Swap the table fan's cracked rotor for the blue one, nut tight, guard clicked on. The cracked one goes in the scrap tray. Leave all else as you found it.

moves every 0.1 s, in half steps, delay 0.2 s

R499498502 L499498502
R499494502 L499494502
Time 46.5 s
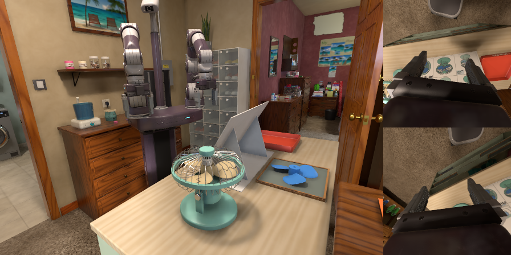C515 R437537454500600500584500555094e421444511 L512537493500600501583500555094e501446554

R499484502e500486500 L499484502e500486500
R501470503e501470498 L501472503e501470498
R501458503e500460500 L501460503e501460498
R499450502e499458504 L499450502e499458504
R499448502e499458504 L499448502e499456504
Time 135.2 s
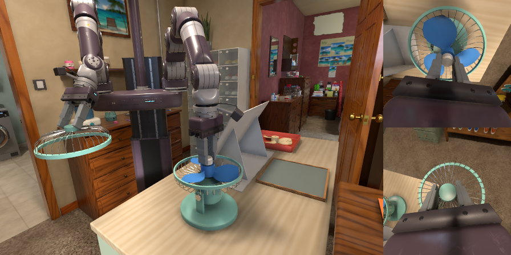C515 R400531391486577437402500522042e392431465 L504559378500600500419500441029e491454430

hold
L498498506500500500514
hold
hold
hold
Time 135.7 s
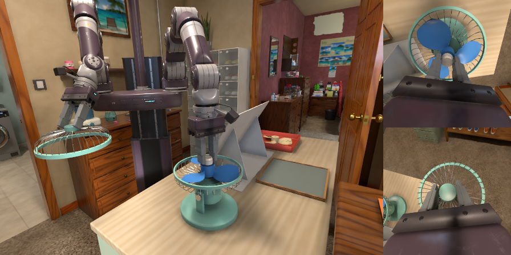C515 R400531391486577437402500522042e392431465 L504559379500600501414500450043e491454430

L500498500500494500500
L500498500500456500500
L499498502499414502500
L499498504499394502500
L499498504500392500500
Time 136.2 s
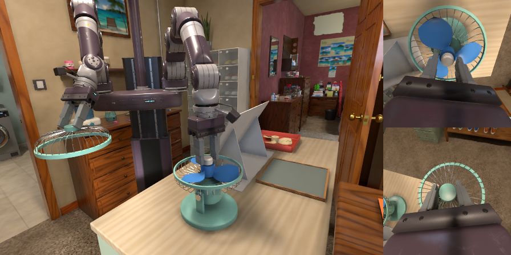C515 R400531391486577437402500522042e392431465 L504559379500600501428500431043e491454430

L499496502500392500500
Re500500500 L499496502500390500500e500496494
L499498502500392500500
L499500502500392500500
L499500504502392501500
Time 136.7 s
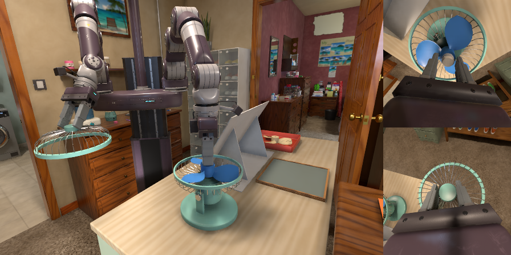C515 R400531391486577437402500522042e392431465 L504559379500600500522500402043e491453429

L497496503500390500500
L497496503500392500500
L499498502499392502500
L499498502499392502500
L499498502500392500500
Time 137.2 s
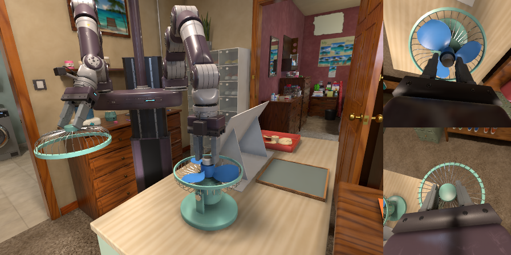C515 R400531391486577437402500522042e392431465 L504559379500600500598500478043e491453429

L499498502500392500500
L499498502499392502500
L499498502499392502500
L499498504500392500500
L499498504500392500500
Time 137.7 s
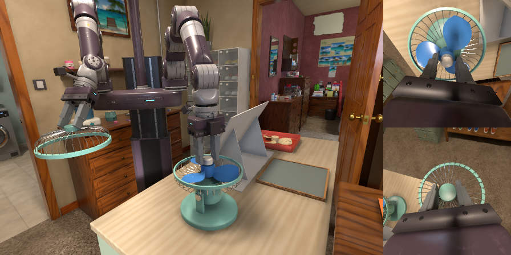C515 R400531391486577437402500522042e392431465 L504559379500600500577500564043e491454429

L499496502499390502500
L499496502499392502500
L499498502500400500500
L499498502500436500500
hold
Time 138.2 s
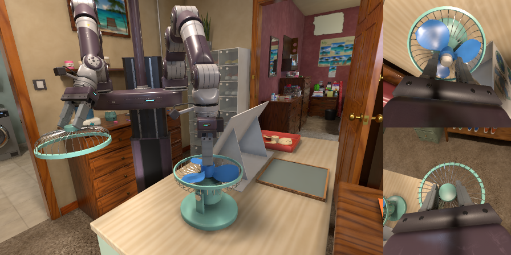C515 R400531391486577437402500522042e392431465 L504559379500600500485500599043e491454429

L499498502500498500500
hold
L497498503500500500460
L497498503500500500460
L499498504500500500471
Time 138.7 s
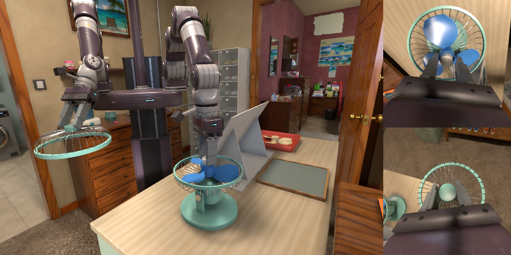C515 R400531391486577437402500522042e392431465 L504559379500600500467500594040e491454429

hold
L498498506500508500500
L498498506500546500500
L498498506500588500500
L498498506500606500500
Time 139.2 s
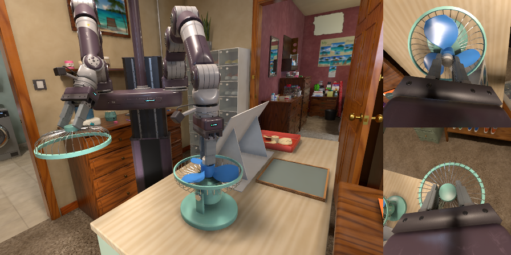C515 R400531391486577437402500522042e392431465 L504559378500600500481500598028e491454429

L498498506498610499500
L498498506498610499500
L498498506500610500500
L498498506500610500500
L498498506501612498500
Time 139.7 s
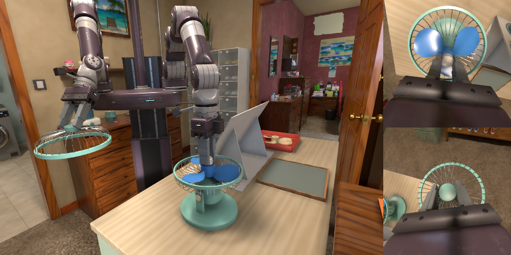C515 R400531391486577437402500522042e392431465 L504559378500600500565500576028e491454429

L498498506501610498500
L498498506501610498500
L498498506501610498500
L498498506501612498500
L498498506501612498500
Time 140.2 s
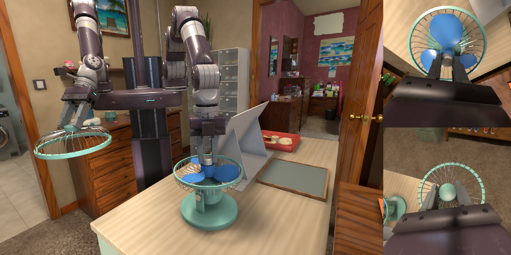C515 R400531391486577437402500522042e392431465 L504559378499600500599500484028e491454429

L498498506499610497500
L498498506499610497500
L498498506499610497500
L498498506498612499500
L498498506498610499500
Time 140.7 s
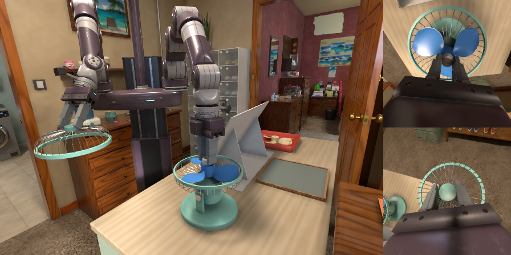C515 R400531391486577437402500522042e392431465 L504559378500600500527501404028e491454429

L498498506498610499500
L498498506498610499500
L498498506498610499500
L498498506500604500500
L498498506500566500500
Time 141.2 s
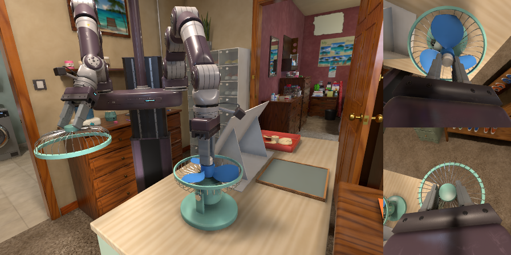C515 R400531391486577437402500522042e392431465 L504559378500600500432500427028e491454429

hold
hold
L498498506500502500500
hold
hold
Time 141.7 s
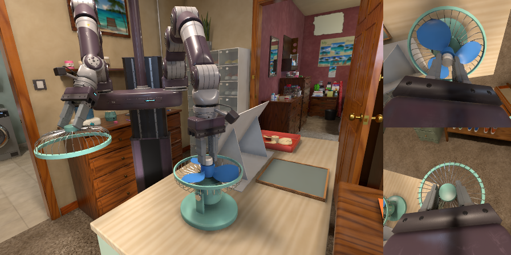C515 R400531391486577437402500522042e392431465 L504559379500600500414500449028e491454429

L498498506500500500514
hold
L499496504
hold
L500498500500494500500
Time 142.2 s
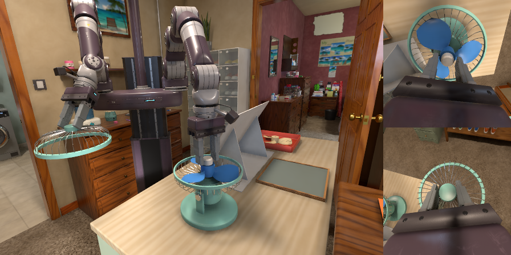C515 R400531391486577437402500522042e392431465 L504559379500600500414500450042e491454430

L499500502500458500500
L499498502500420500500
L499498504500402500500
L499498502500400500500
L499498502499398502500
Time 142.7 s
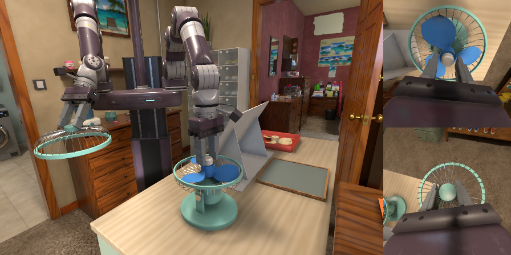C515 R400531391486577437402500522042e392431465 L504559379500600500440500420042e491454430

L499498502499398502500
L499498504500398500500
L499496502502400501500
L497496501500400500500
L499498502500400500500
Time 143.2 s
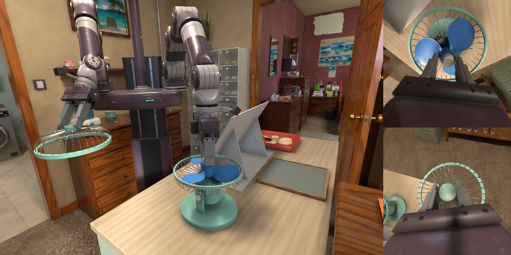C515 R400531391486577437402500522042e392431465 L504559379500600500531500405042e491454430

L499498504500398500500
L499498502499398502500
L499498502499398502500
L499498502500400500500
L499498502500400500500
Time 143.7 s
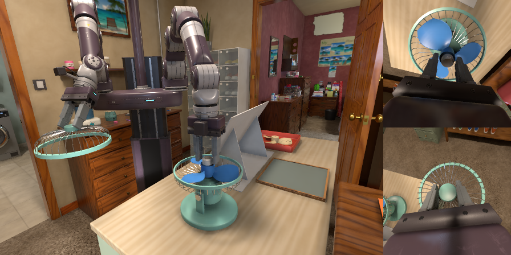C515 R400531391486577437402500522042e392431465 L504559379500600500598500480042e491454430

L497498503499400502500
L499498504499398502500
L499496502500400500500
L499496502500400500500
L499498502499400502500
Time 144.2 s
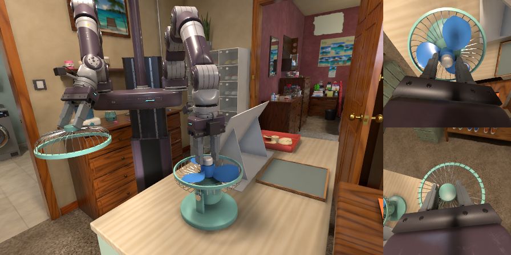C515 R400531391486577437402500522042e392431465 L504559379500600500579500562042e491454430

L499498502499400502500
L499498502500398500500
L499498502500400500500
L497498503500406500500
L499498504500440500500
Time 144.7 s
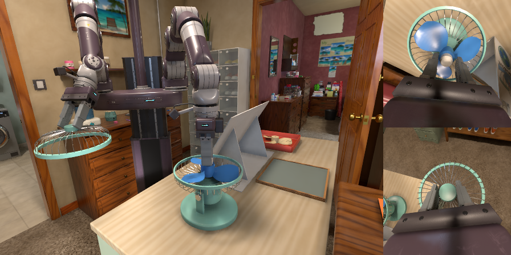C515 R400531391486577437402500522042e392431465 L504559379500600500496500600042e491454430

hold
L499498502
L499498502500500500500
hold
hold
L497498501500500500460
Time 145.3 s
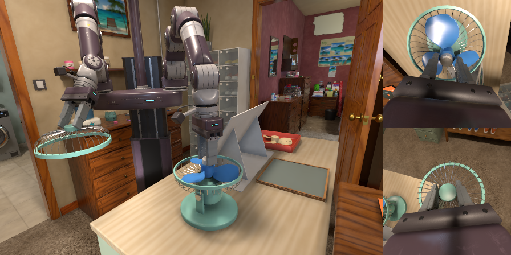C515 R400531391486577437402500522042e392431465 L504559379500600500460500592042e491454430

L497498501500500500460
L499498502500500500467
hold
L498498506500508500500
L498498506500546500500
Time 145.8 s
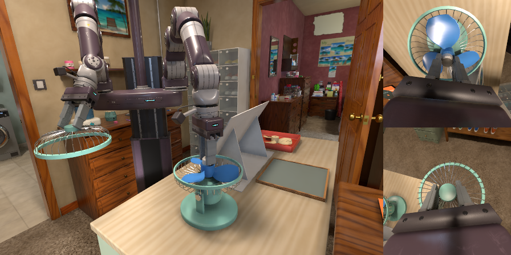C515 R400531391486577437402500522042e392431465 L504559378500600500460500592029e491454429

L498498506500588500500
L498498506500606500500
L498498506500610500500
L498498506500612500500
L498498506500612500500
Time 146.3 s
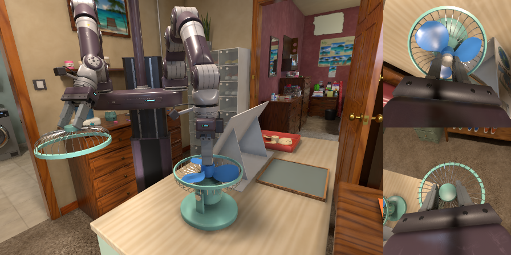C515 R400531391486577437402500522042e392431465 L504559378500600500533500594029e491454430

L498498506500610500500
L498498506500610500500
L498498506500610500500
L498498506500610500500
L498498506500610500500
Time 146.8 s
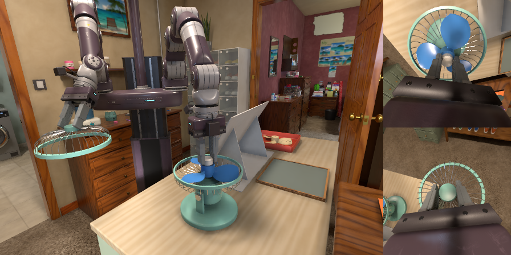C515 R400531391486577437402500522042e392431465 L504559378500600500598500519029e491454430

L498498506500612500500
L498498506500610500500
L498498506500610500500
L498498506500612500500
L498498506498610499500
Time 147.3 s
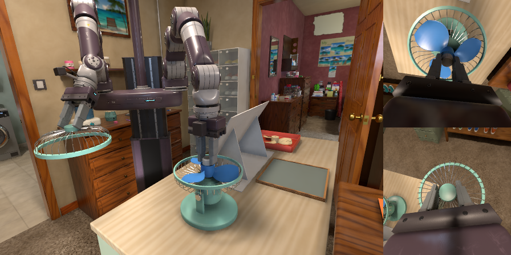C515 R400531391486577437402500522042e392431465 L504559378500600500566500425029e491454430

L498498506498610499500
L498498506498612499500
L498498506498612499500
L498498506498606499500
L498498506498586499500
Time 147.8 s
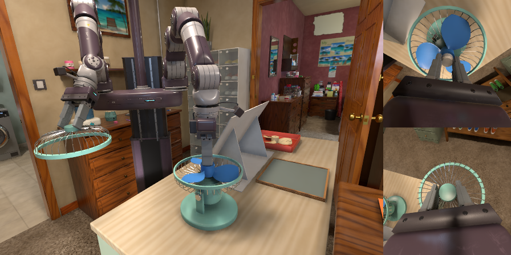C515 R400531391486577437402500522042e392431465 L504559379500600501461500408029e491454430

L498498506498564499500
L500498504500558500500
L500498504500552500500
L500498504500532500500
hold
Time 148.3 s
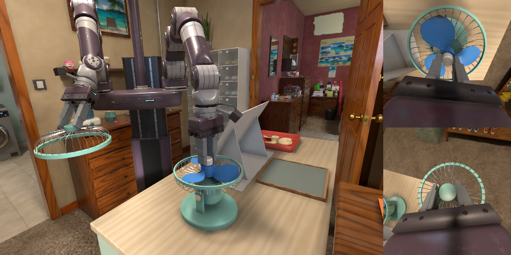C515 R400531391486577437402500522042e392431465 L504559379500600500421500439029e491454430

hold
L499498504501506498540
L499498504500506500540
L499498502500504500536
hold
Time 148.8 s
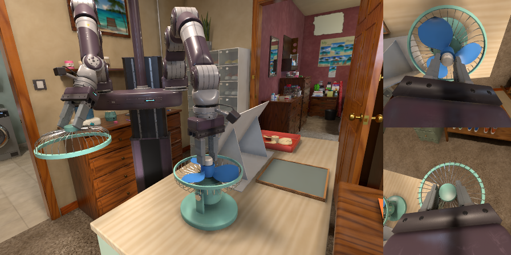C515 R400531391486577437402500522042e392431465 L504559379500600500418500443065e491454430

R504498501 L499494502
R527496498500494500500 L499470502
R552494493500486500500 L504444501497498497500
R577496490500480500500 L522426500492492488500
R596496486498476499500 L543418495486488481500
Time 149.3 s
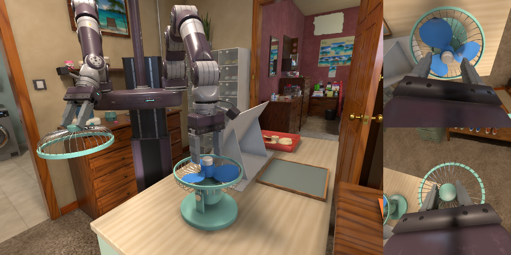C515 R406531390489577437401500517042e394431464 L504554379501600499418500443070e490450432

R604496487498476499500 L566420490483484478500
R608496487501476498500 L581426487482482476500
R611496486501476498500 L588430485480482475500
R605496486499478497500 L588434483480482475500
R584496488499482497500 L589432482477482476500
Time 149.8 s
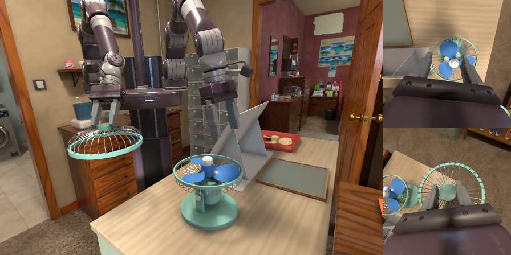C515 R434530386502577436400499496042e406433459 L522534375522597485427506432070e492439440

R568496492499486497500 L589430482477482476500
R576494492498486499500 L585432480477482478500
R593494487500484500500 L583434481477484478500
R602496487501484498500 L574440482480488481500
R607498484499484497500 L564448485482490484500
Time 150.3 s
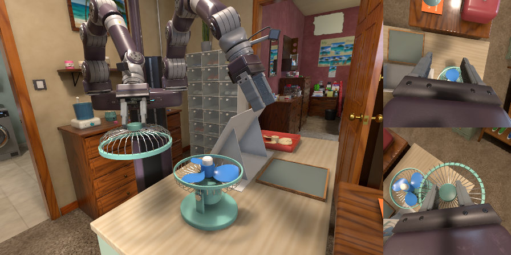C515 R457530382511577437402499482042e417437455 L546516370543585472440504420070e496435445

R607498486499484497500 L551460490484490487500
R602498487499486497500 L535470492489494489500
R602498487498486499500 L518480498494496493500
R598500487498488499500 L504492501
R586500489499490497500
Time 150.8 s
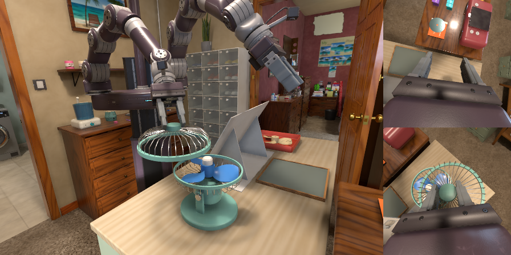C515 R486531378519577439405499469042e431447450 L558508367553577466446500416070e498435446

R573502490499490497500
R555506492499492497500
R538508496
R518504498499498497500
hold
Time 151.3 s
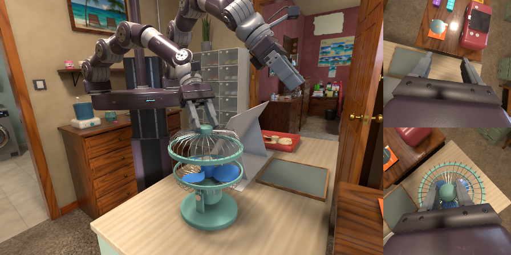C515 R505533376524577441407500462042e440461448 L558508367554577465446500416070e498435446

hold
hold
R497498503
hold
hold
hold
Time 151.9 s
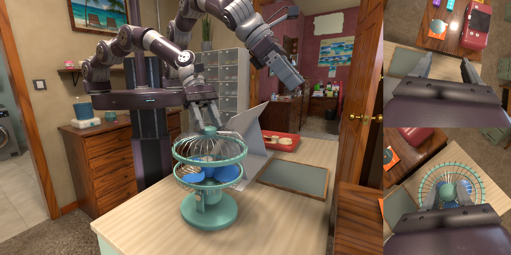C515 R506534375525577441408500462042e440462448 L558508367554577466446500416070e498435446

hold
R492518503
R487542501
R489550500
R495546502
R497538503
R497528503
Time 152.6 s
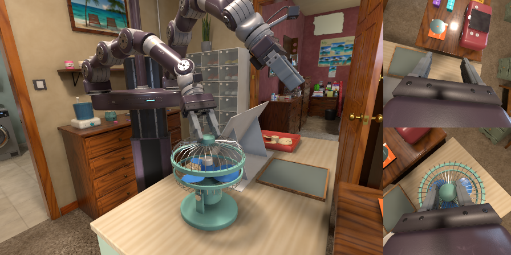C515 R504542375525577441408500462042e441467447 L558508367554577466446500416070e498435446

R497518503
R496514505
R497512503
R497518503
R497526503
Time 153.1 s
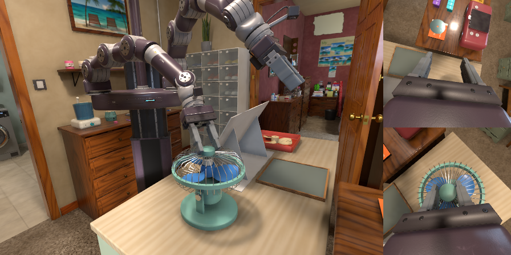C515 R504548375525577441408500462042e442471446 L558507367554577465446500416070e498435446

R497530503
hold
R497530501
hold
hold
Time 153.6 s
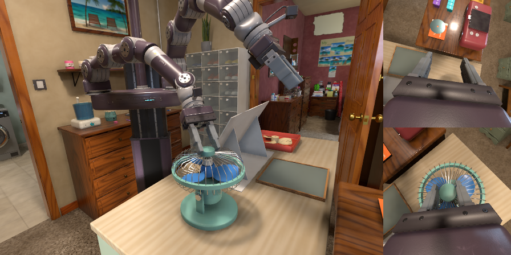C515 R504549375525576440408500462042e442472446 L558507368554577465446500416070e499436445

R497520501
R497508501
R497502501
R497496503
R499494504
hold
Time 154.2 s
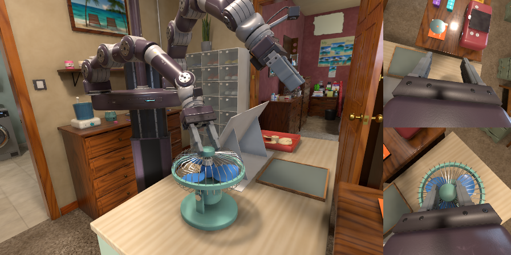C515 R504549375525577441408500462042e442471446 L559508367554577466446500416070e499436445

hold
hold
R499494502498500499533
hold
hold
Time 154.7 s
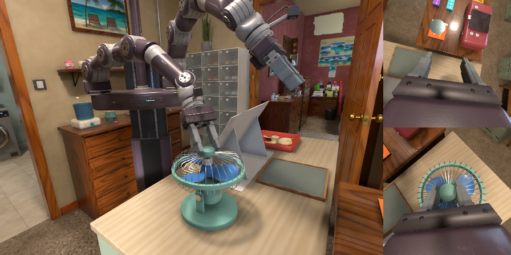C515 R505548375525577441408501462063e442470447 L558507367554577466446500416070e498435446

hold
R495494502
R494470504
R493444506
R480432518
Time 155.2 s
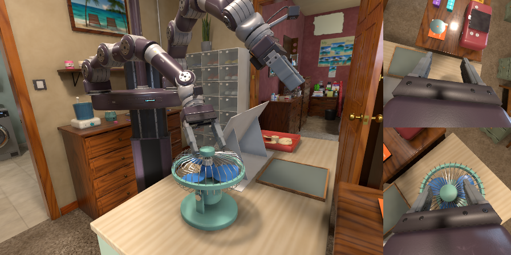C515 R504546375525576441408500462075e441468447 L558508367554577466446500416070e498435446

R463432533
R445442551
R432456563
R434464562
R444470553
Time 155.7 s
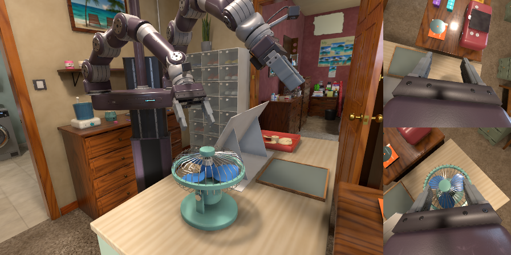C515 R494530385526576440408501461075e433446454 L558508367554577466446500416070e498435446

R456472541
R469476529
R483486515
hold
R497498503
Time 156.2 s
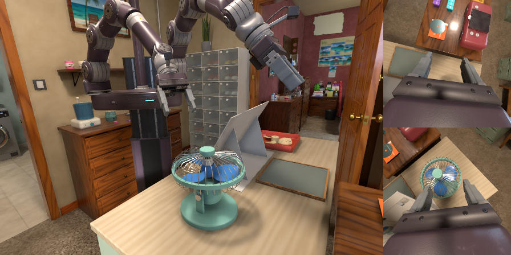C515 R484523394525576440408501461075e426436460 L558508367554577466446500416070e498436445

hold
hold
hold
hold
hold
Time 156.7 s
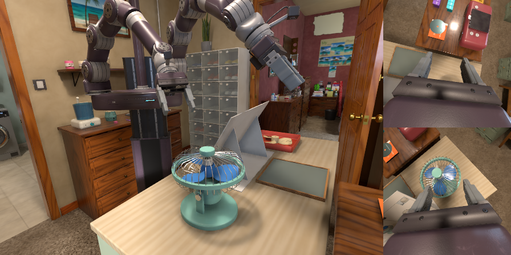C515 R484523394525576441408500462075e426436460 L558508367554577466446500416070e498435446

hold
hold
hold
R497498503
